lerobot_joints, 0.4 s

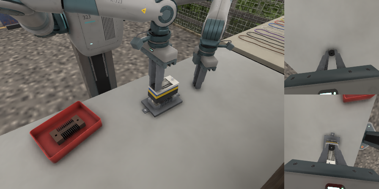R joints 120 11 -111 93 119 -76 163, 578 11 122, 0 0 -100, -100 1 0, 24. L joints 110 44 -114 106 100 -77 121, 589 257 15, 0 0 -100, 89 -45 0, 25. Torso joints 595. Base. Camera 927 -278 512, -60 39 -70, 56 83 -1
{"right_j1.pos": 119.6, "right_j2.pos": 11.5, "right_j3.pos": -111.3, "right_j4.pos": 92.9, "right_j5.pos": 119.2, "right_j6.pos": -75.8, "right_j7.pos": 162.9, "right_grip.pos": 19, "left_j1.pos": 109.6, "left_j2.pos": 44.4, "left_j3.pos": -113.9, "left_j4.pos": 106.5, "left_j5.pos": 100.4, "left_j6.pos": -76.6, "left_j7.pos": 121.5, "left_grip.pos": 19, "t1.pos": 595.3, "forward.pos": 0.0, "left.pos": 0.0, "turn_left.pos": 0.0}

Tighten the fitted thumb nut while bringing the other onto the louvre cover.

{"right_j1.pos": 118.5, "right_j2.pos": 11.9, "right_j3.pos": -109.8, "right_j4.pos": 92.9, "right_j5.pos": 117.9, "right_j6.pos": -77.0, "right_j7.pos": 153.9, "right_grip.pos": 31, "left_j1.pos": 109.6, "left_j2.pos": 44.5, "left_j3.pos": -113.9, "left_j4.pos": 106.6, "left_j5.pos": 100.4, "left_j6.pos": -76.6, "left_j7.pos": 121.5, "left_grip.pos": 10, "t1.pos": 595.3, "forward.pos": 0.0, "left.pos": 0.0, "turn_left.pos": 0.0}
